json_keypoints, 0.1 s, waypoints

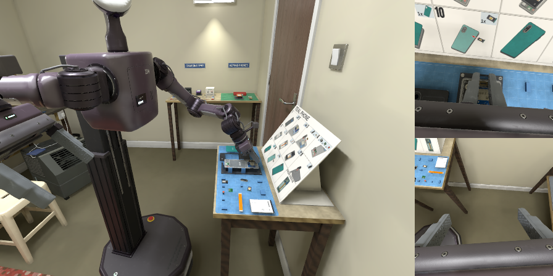R 272 -484 352, 61 18 -77, 32 -95 3, 110. L 582 133 59, 60 10 -80, 17 -99 1, 13. Base. Camera 559 -687 535, -23 88 -42, 97 24 -2
{"right": {"points": [198.7, -506.0, 444.6, 251.4, -422.4, 350.5, 293.2, -545.5, 354.4]}, "left": {"points": [510.6, 121.0, 154.1, 585.1, 116.2, 58.7, 579.4, 149.2, 58.4]}, "base": [0.0, 0.0, 0.000]}

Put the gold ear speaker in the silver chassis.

{"right": {"points": [199.1, -506.0, 444.5, 251.9, -422.5, 350.4, 293.7, -545.5, 354.4]}, "left": {"points": [510.6, 121.1, 144.1, 585.0, 116.9, 48.7, 579.5, 148.4, 48.4]}, "base": [0.1, 0.4, 0.000]}
